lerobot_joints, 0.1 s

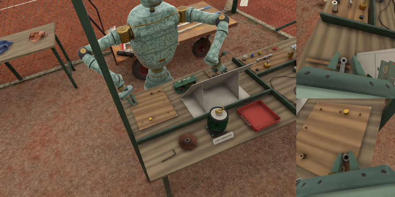R joints 93 87 -118 120 -131 30 15, 438 -365 19, 55 27 -79, 44 -90 0, 20. L joints 100 35 -118 91 -151 118 106, 519 335 53, 4 64 -77, 100 -7 -1, 37. Torso joints 322. Base. Camera 1354 -483 1025, -66 16 -73, 39 91 -15
{"right_j1.pos": 93.1, "right_j2.pos": 87.1, "right_j3.pos": -118.0, "right_j4.pos": 120.2, "right_j5.pos": -131.3, "right_j6.pos": 30.3, "right_j7.pos": 15.3, "right_grip.pos": 18, "left_j1.pos": 100.3, "left_j2.pos": 34.6, "left_j3.pos": -118.2, "left_j4.pos": 90.9, "left_j5.pos": -151.1, "left_j6.pos": 117.8, "left_j7.pos": 105.8, "left_grip.pos": 34, "t1.pos": 321.5, "forward.pos": 0.0, "left.pos": 0.0, "turn_left.pos": 0.0}

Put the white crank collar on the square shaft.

{"right_j1.pos": 93.8, "right_j2.pos": 87.8, "right_j3.pos": -117.2, "right_j4.pos": 121.3, "right_j5.pos": -130.3, "right_j6.pos": 32.1, "right_j7.pos": 13.6, "right_grip.pos": 10, "left_j1.pos": 99.8, "left_j2.pos": 33.9, "left_j3.pos": -117.9, "left_j4.pos": 90.2, "left_j5.pos": -151.0, "left_j6.pos": 118.0, "left_j7.pos": 106.3, "left_grip.pos": 34, "t1.pos": 321.5, "forward.pos": 0.1, "left.pos": 0.2, "turn_left.pos": 0.0}
